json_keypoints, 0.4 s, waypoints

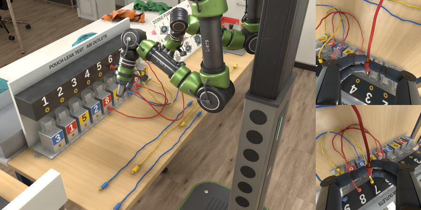R 383 -18 244, 42 37 -83, 9 89 44, 4, tips 0 -9 125, 12 12 131, -12 13 131. L 385 231 245, 30 -25 -92, -18 93 -31, 4, tips 0 9 125, 12 -11 131, -12 -13 131. Base. Camera -337 1098 971, 45 -68 -58, -85 -53 -2
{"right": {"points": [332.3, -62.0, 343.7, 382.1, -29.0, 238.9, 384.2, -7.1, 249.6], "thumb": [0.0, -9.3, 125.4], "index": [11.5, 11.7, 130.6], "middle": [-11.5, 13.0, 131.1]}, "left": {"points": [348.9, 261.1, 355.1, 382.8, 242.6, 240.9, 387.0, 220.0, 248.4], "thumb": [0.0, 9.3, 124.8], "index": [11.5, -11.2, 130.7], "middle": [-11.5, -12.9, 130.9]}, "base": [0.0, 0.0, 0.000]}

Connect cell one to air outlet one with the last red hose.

{"right": {"points": [369.7, 22.7, 353.3, 407.7, 68.1, 248.4, 405.3, 85.9, 257.2], "thumb": [0.0, 10.7, 110.4], "index": [11.5, -8.3, 117.6], "middle": [-11.5, -8.1, 117.1]}, "left": {"points": [377.9, 282.1, 361.5, 407.3, 249.4, 249.4, 405.9, 230.6, 256.3], "thumb": [0.0, -10.5, 109.8], "index": [11.5, 8.8, 116.6], "middle": [-11.5, 8.3, 116.8]}, "base": [0.2, 0.0, 0.000]}
